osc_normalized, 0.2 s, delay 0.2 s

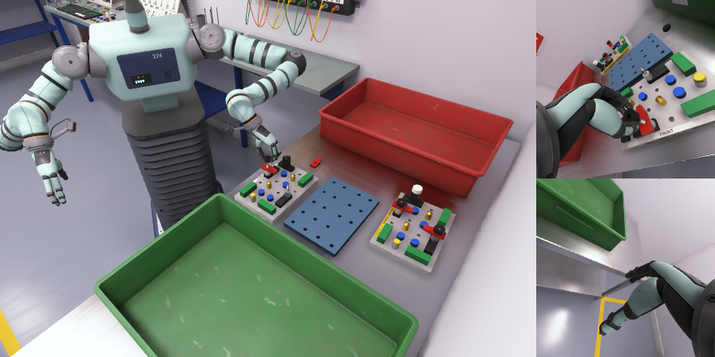R 509 -292 192, 0 0 -100, 100 0 0, 81, tips 13 -10 103, 18 89 104, 3 90 105. L 473 301 100, 0 0 -100, -68 -73 -1, 20, tips 13 -23 104, 20 -56 105, 5 -56 105. Base. Camera 1290 36 783, -71 23 -67, 33 94 -3

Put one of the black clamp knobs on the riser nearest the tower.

[0.000, 0.000, 0.000, 0.000, 0.000, 0.000, -1.00, 0.000, 0.000, 0.000, 0.000, 0.000, 0.000, 0.000, 0.000, 0.000, 0.000, 0.000, 0.000, 0.000, 0.000, 0.000, 0.87, 0.000, 0.000, 0.000, 0.000, 0.000, 0.000, 0.000, 0.000, 0.000, 0.000, 0.000, 0.000]
